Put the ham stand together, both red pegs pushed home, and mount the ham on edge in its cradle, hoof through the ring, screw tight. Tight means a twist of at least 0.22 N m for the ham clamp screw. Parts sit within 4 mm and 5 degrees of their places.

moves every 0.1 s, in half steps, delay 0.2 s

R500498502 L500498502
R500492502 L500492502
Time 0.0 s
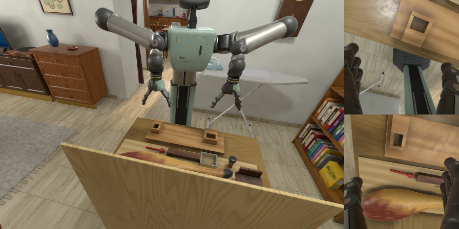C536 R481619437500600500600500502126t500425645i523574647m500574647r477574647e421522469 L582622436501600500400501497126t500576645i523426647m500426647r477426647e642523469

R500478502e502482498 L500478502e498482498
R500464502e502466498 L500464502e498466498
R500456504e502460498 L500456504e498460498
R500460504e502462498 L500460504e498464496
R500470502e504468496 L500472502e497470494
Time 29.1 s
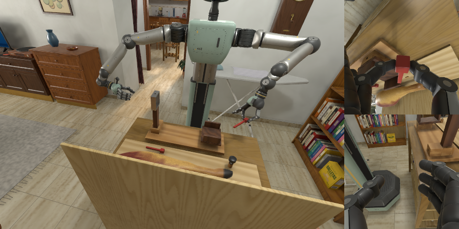C536 R427647510592531478477501403056t500463645i523536646m500536647r477535647e427563549 L619646442471593476560498420015t500519644i523411640m500486646r477417644e702548489

L455540582496458504500e471530455
L445544579495462505500e450548433
L436546574493464505500e423566412
L437542562495468505500e400576407
L449532544496478504500e407570430
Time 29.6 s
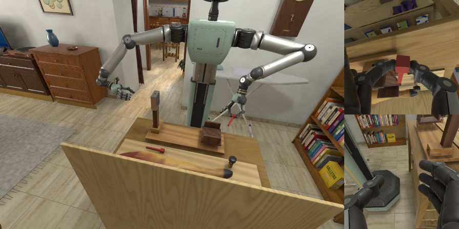C536 R427647509592531478477501403056t500463645i523536646m500536647r477535647e427563549 L608656462480591463585497447015t500519644i523411640m500486646r477417644e696555481

L465520524496486502500e428560456
L476514517498490502500e436552473
L478514517498492502500e428554474
L476516519498492502500e403550463
L472516517498492502500e360524444
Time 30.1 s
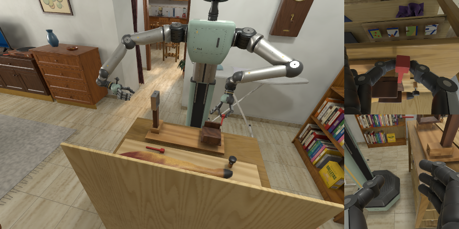C536 R427647509593531478477501403056t500463645i523536646m500536647r477535647e427563549 L596663472484589458593499462015t500519644i523411640m500486646r477417644e674573464

L468514516498492502500e318482429
L473512507498492500500e303444439
L480512502498492498500e323442465
L480512504498492498500e356462489
L481514508498492500500e384480506
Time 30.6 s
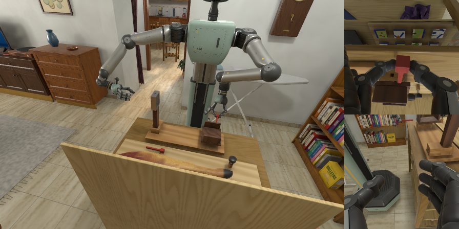C536 R426647509593531478477501403056t500463645i523536646m500536647r477535647e426563549 L587667475485588455595500468015t500519644i523411640m500486646r477417644e627572448

L479514509498494500500e405486511
L472518499498494500500e433488510
L469522490500494500500e473492507
L480518486e502492500
L494510487
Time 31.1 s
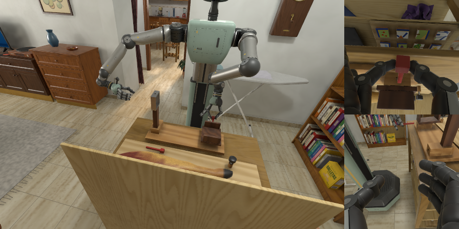C536 R427647509593531478477501403056t500463645i523536646m500536647r477535647e426563549 L581672475487587452596500474015t500519644i523411640m500486646r477417644e606569450

L501504492500500502500
L502500498
hold
hold
L500500500500498502500
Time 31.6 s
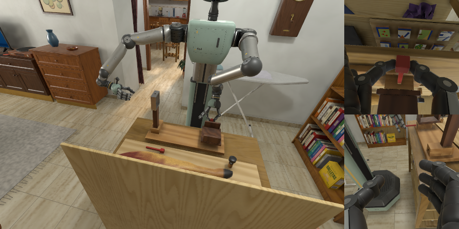C536 R427647509592531478477501403056t500463645i523536646m500536647r477535647e426563549 L579674473487587452597500475015t500519644i523411640m500486646r477417644e607567449

L500500498
L500500496500498504500
L497500494500498504500
L499500492
L499500492e524500495
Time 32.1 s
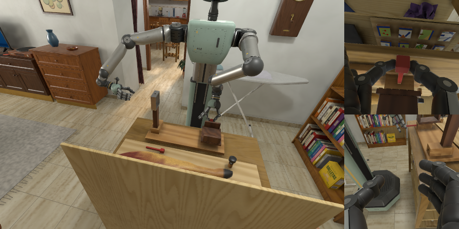C536 R427647509593531478477501403056t500463645i523536646m500536647r477535647e426563549 L578674471486587452597503476015t500519644i523411640m500486646r477417644e610567448

L499500492e530506496
L501500492e528502497
L501498494e524504499
Le520508500
hold
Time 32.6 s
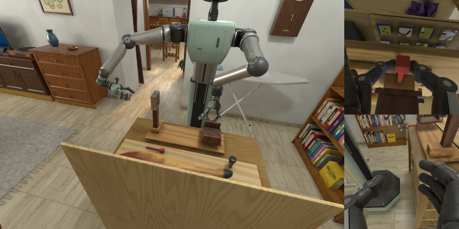C536 R427647509593531478477501403056t500463645i523536646m500536647r477535647e426563549 L577675469486587453597503477015t500519644i523411640m500486646r477417644e615567448

hold
hold
L502498496e514500498
L499498488e528500497
L497498476e540498497
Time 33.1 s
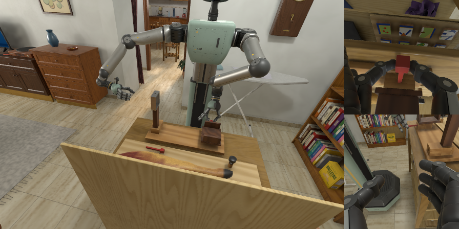C536 R427647509593531478477501403056t500463645i523536646m500536647r477535647e426563549 L577674468486587453597503477015t500519644i523411640m500486646r477417644e619568447

L494498466e546496499
L491498461e548496498
L491498457e548496500
L493498457e543498503
L493498459e532494500
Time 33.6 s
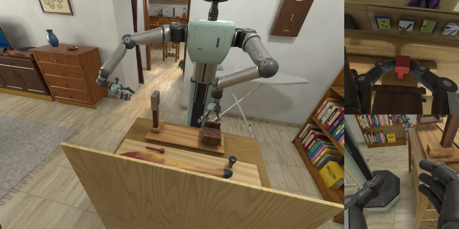C536 R427647509593531478477501403056t500463645i523536646m500536647r477535647e426563549 L575675460486587452597503477015t500519644i523411640m500486646r477417644e628568447

L494498463e526496501
L494498466e527504505
L497498476e519504504
L498498486
L501498492
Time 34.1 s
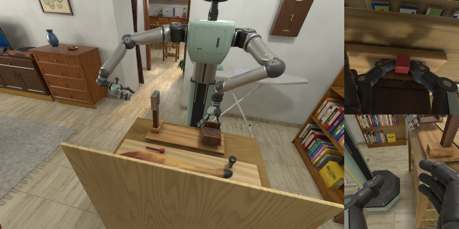C536 R427647509593531478477501403056t500463645i523536646m500536647r477535647e427563549 L573675449486587453597502477015t500519644i523411640m500486646r477417644e637568448

L502498496
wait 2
Lt500481492m500529485r500496497
Lt500493498m500511496r500498499
L502496498t500501500m500500501r500499500
Lm500500499
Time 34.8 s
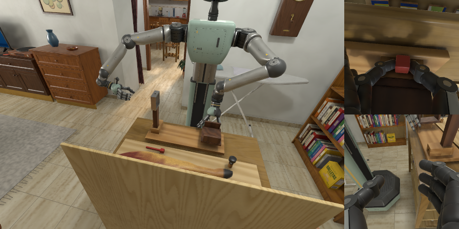C536 R427647509593531478477501403056t500463645i523536646m500536647r477535647e427563549 L572675448486587453597503477015t500519644i523411640m500486646r477417644e638568448

Lt500501500m500500499
Lt500501500m500500499
Lt500503500i500498498m500497500r500497498
Lt500508500i500494496m500491500r500492495
L505492507t500510500i500492494m500489500r500487491
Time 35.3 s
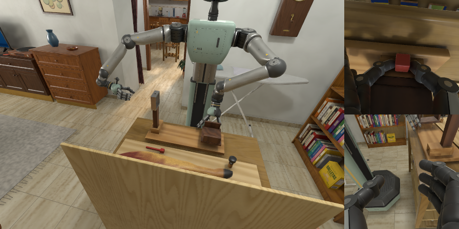C536 R427647509593531478477501403056t500463645i523536646m500536647r477535647e427563549 L572674447486587452597503477020t500521644i523411640m500483646r477416643e638568448

L506482515t500507500i500490492m500493500r500487491
L509468527t500503500i500492493r500491493
L510458535t500500501r500493494
L510464531
L507474523i500498498r500497497
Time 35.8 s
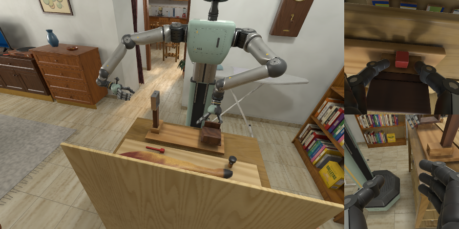C536 R427647509593531478477501403056t500463645i523536646m500536647r477535647e426563549 L573670451486587453597503476039t500530644i523401632m500473646r477403634e639567448

L506486513
Lr500497497
hold
hold
hold
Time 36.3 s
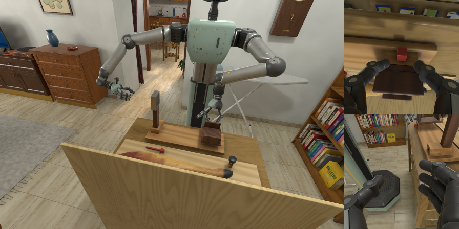C536 R427647509593531478477501403056t500463645i523536646m500536647r477535647e426563549 L574664456486587453597503476038t500529645i523398629m500473646r477400632e637567448

hold
B501497500
B503488500
B505476499
B508465499
B510456499
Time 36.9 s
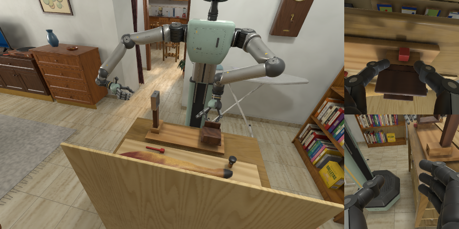C536 R424646509592532478477501403056t500463645i523536646m500536647r477535647e424563549 L572665456486587453597503476038t500529645i523398629m500473646r477400632e635567448

B512448499
B513446499
L502498502 B513445499
B512449499
B510455499
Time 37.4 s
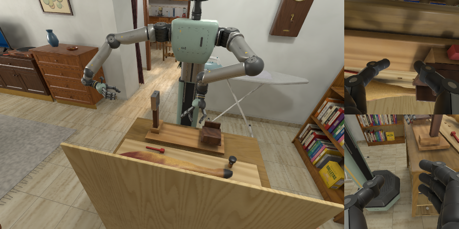C536 R396647511592531478476501403056t500463645i523536646m500536647r477535647e399563550 L543665456486587453597503476038t500529645i523398629m500473646r477400632e609567448

B508464499
B506475500
B503487500
hold
hold
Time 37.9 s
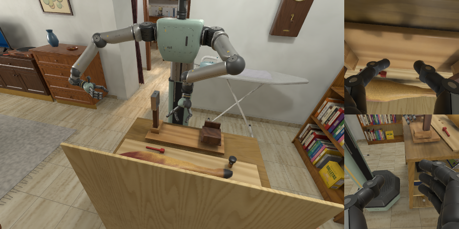C536 R375647512592531478476501403056t500463645i523536646m500536647r477535647e376562551 L522664457486587453597502476038t500529645i523398629m500473646r477400632e586567448

hold
hold
hold
hold
hold
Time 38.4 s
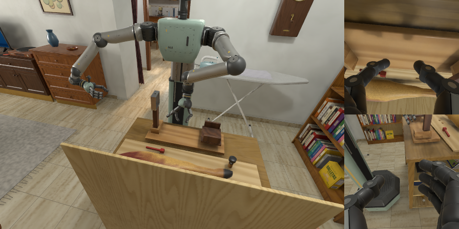C536 R375647512592531478476501403056t500463645i523536646m500536647r477535647e375563551 L523665457486587453597503476038t500529645i523398629m500473646r477400632e585567448

hold
hold
L504498500
L507498489502506498500
L511500473504514496500e542470501
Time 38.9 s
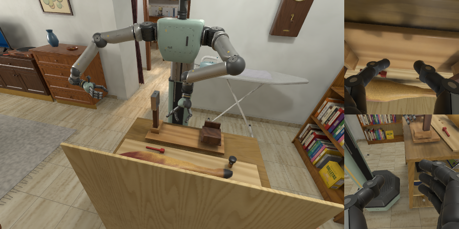C536 R375647512592531478476501403056t500463645i523536646m500536647r477535647e375563551 L523665457486587453597503476038t500529645i523398629m500473646r477400632e585567448

L518500448505528491500r500496496e561446501
L521496425509542489500e575436507
L514494412511552489500r500497497e572452514
L503494407511558489500e546466511
L494494412509560491500e515472504
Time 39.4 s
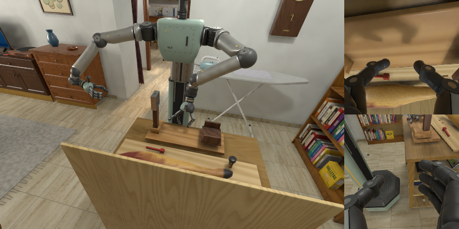C536 R375647512592531478476501403056t500463645i523536646m500536647r477535647e375563551 L526665443482590461588497453038t500529645i523398629m500473646r477400631e597557449

L482494416509562493500r500497498e492480497
L472494421507564495500e481500494
L465494428506564497500r500497497e460506489
L456498437506564499500
L445498442504562502500r500499499
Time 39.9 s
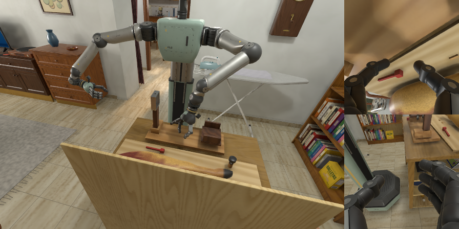C536 R375647512592531478476501403056t500463645i523536646m500536647r477535647e375563551 L521664420473595482547497412038t500529645i523398629m500473646r477399630e601551450

L436500449502560504500
L426498454503560506500
L421496463501556508500
L424496473501548508500
L442498485501534506500
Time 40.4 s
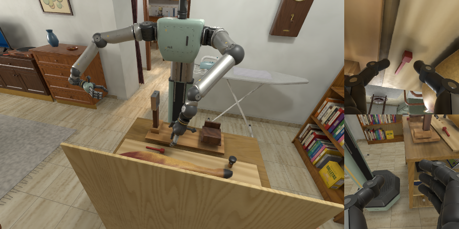C536 R375647512592531478476501403056t500463645i523536646m500536647r477535647e375563551 L503664405467594504490501400038t500529645i523398629m500473646r477397629e578552446

L463498494498520504500
L486498500
L498498502500502502500
hold
hold
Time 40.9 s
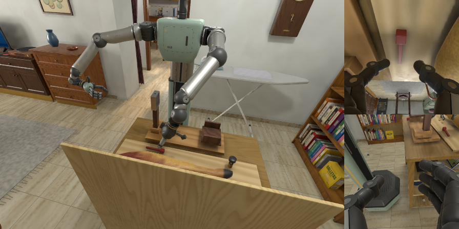C536 R375647512592531478476501403056t500463645i523536646m500536647r477535647e375563551 L491664402465593512467500406038t500529645i523398629m500473646r477397629e559557447

L504506502504498502500
L508518503508496503500
L510532503510494503500
L510542501510494503500
L506546501508496501500
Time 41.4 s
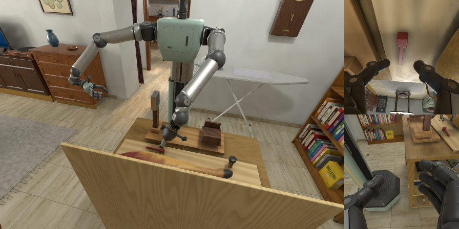C536 R375647512592531478476501403056t500463645i523536646m500536647r477535647e375563551 L492667402463592516469504405038t500529645i523398629m500473646r477397629e558560448

L504546504
L502538504
L504528504
L504516504
L504508502
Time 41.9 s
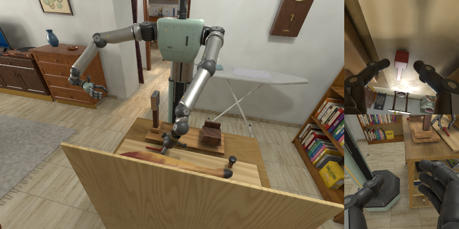C536 R375647512592531478476501403056t500463645i523536646m500536647r477535647e375563551 L492679402462590520471509405038t500529645i523398629m500473646r477397629e550573453

hold
hold
Lt500502500
hold
L505502507t500500501m500501500
Lt500496501m500505500
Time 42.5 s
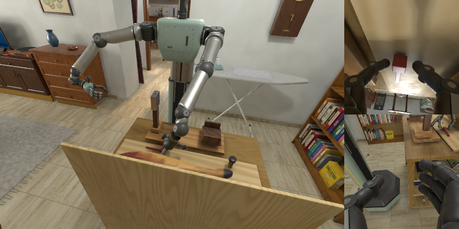C536 R375647512592531478476501403056t500463645i523536646m500536647r477535647e375563551 L492680401462591519471508405036t500527644i523398629m500473646r477397629e548577455

L503500508
L503500510t500496500m500505500
L503500512t500495500m500505500
Lt500495500m500505500
Lt500495500m500505500
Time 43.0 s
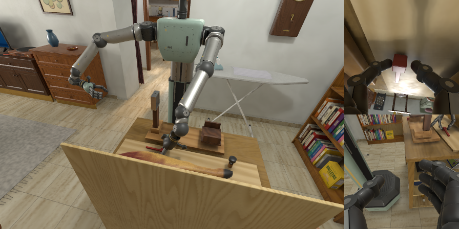C536 R375647512592531478476501403056t500463645i523536646m500536647r477535647e375563551 L492680401462591519471508405028t500524645i523398629m500478646r477397629e548576455

Lt500495500m500505500
Lt500495500m500505500
Lt500495498i500501501m500508497r500501501
Lt500485493i500503503m500522489r500505504
Lt500476488i500505504m500535480r500506505
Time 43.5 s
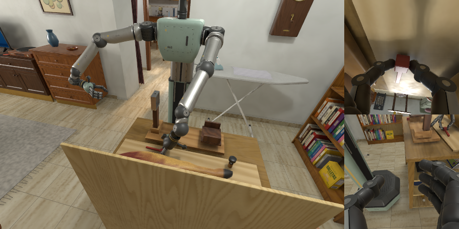C536 R375647512592531478476501403056t500463645i523536646m500536647r477535647e375563551 L492680402462591519471508405019t500519645i523398629m500483647r477397629e548576455

L503498506t500474487i500506505m500537478r500506505
L503492506t500480491i500506505m500529484r500506505
L503482506t500487495i500506505m500521491r500506505
L504466504500500502500t500490496i500507505m500517493r500507505
L504452504i500507504r500507504
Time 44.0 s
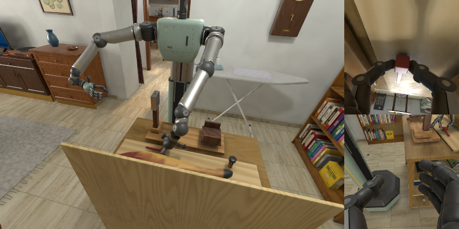C536 R375647512592531478476501403056t500463645i523536646m500536647r477535647e375563551 L492680402462591519471508405016t500518644i523404635m500485646r477405635e548575454

L504438504t500489496i500507504r500506504
L502432504i500507504r500506504
L502442502t500487496i500507504m500519492r500506504
L502460504t500489496i500507504m500517493r500503501
L502480504i500507503r500500499
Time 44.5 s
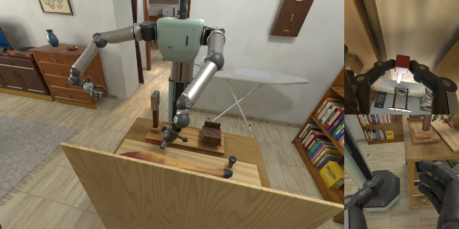C536 R375647512592531478476501403056t500463645i523536646m500536647r477535647e375563551 L492666402462590519471508405017t500519644i523415641m500484646r477414642e557563449

Lr500500499
Lr500503502
Lr500506503
B499500500
Lr500502500 B491502500
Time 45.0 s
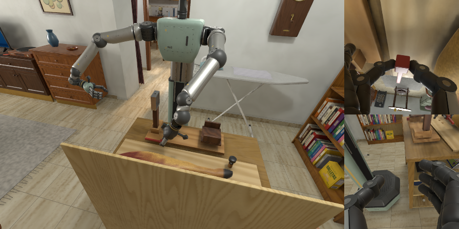C536 R375647512592531478476501403056t500463645i523536646m500536647r477535647e375563551 L492662402462590520471509405017t500519644i523423645m500484646r477418643e559559448

Lr500501500 B476506501
B462509501
B454511501
B454511501
B463509501
